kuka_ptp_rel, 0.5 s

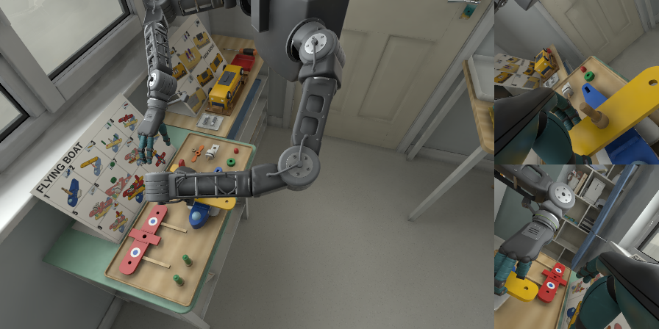R joints 85 21 -104 97 36 -32 65, 547 124 167, 17 28 -94, 68 67 32, 96, tips 15 -12 123, 23 106 124, 6 106 125, -10 41 66. L joints 54 49 -62 80 105 -91 -110, 498 263 82, 9 -8 -99, 68 74 0, 47, tips 15 -16 124, 23 -78 125, 6 -78 125, -10 -43 56. Torso joints 268. Base. Camera 500 781 867, -23 -55 -81, -91 42 -3

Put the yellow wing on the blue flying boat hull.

L: PTP_REL {A1 -1.43, A2 -0.83, A3 -0.33, A4 -1.36, A5 -0.94, A6 1.29, A7 -1.43}
L: GRIP(31.9)
